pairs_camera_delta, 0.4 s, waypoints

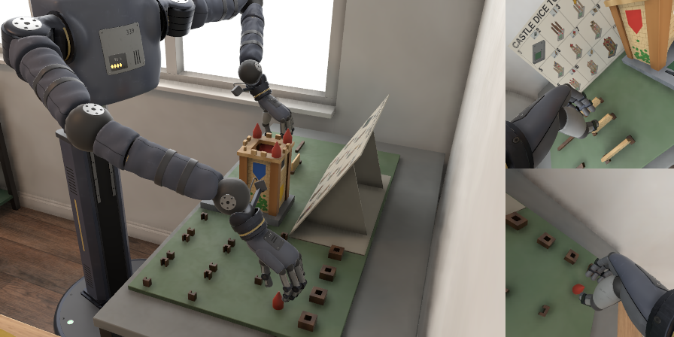R 57 240 1050, -2 88 48, 91 21 -35, 34, tips 15 22 125, 21 71 125, 4 72 125, -12 72 122, -28 73 109. L 69 -88 1576, -2 87 48, -85 -27 45, 16, tips 15 -31 125, 21 -62 125, 4 -62 125, -13 -63 122, -28 -65 109. Base. Camera 784, 2 -88 -48

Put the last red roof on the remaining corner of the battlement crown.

R: position x=-1 y=+34 z=+19 grip=-1 thumb thumb_x=+0 thumb_y=+0 thumb_z=+0 index index_x=+1 index_y=-1 index_z=+0 middle middle_x=+0 middle_y=+0 middle_z=+0 ring ring_x=+0 ring_y=+0 ring_z=+0 little little_x=+0 little_y=+0 little_z=+0 | L: position x=+0 y=+0 z=+0 grip=-1 thumb thumb_x=+0 thumb_y=+0 thumb_z=+0 index index_x=+0 index_y=-1 index_z=+0 middle middle_x=+0 middle_y=+0 middle_z=+0 ring ring_x=+0 ring_y=+0 ring_z=+0 little little_x=+0 little_y=+0 little_z=+0
